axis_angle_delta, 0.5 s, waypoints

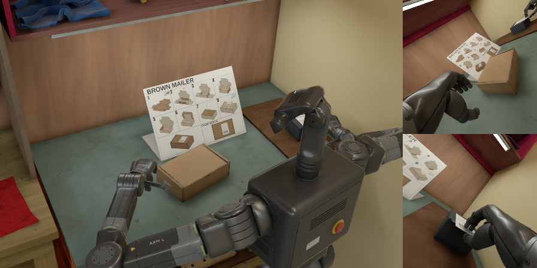R 414 -590 942, 68 -18 -71, 68 -18 71, 11, tips 15 33 124, 24 59 125, 6 61 125, -10 40 66, -22 39 60. L 492 177 992, 29 -30 -91, -63 65 -42, 52, tips 15 -13 124, 21 -80 125, 4 -80 125, -12 -81 122, -28 -83 109. Base. Camera -569 805 2097, 63 -50 -59, -61 -80 3

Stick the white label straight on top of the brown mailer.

right position: 0.2 -0.1 1.0; rotation: -0.12 -0.13 -0.99 0.1; gripper: 0.2; thumb: 0.0 0.6 0.0; index: 0.0 -0.3 0.0; middle: 0.0 -0.2 0.0; ring: -0.1 0.0 0.0; little: 0.0 0.0 0.1
left position: -0.1 0.0 0.0; rotation: -0.52 0.85 -0.01 0.4; thumb: -0.1 0.0 0.0; index: 0.0 0.0 0.0; middle: 0.0 0.1 0.0; ring: 0.0 0.0 0.0; little: 0.0 0.0 0.0
base: 0.0 -0.1 0.0
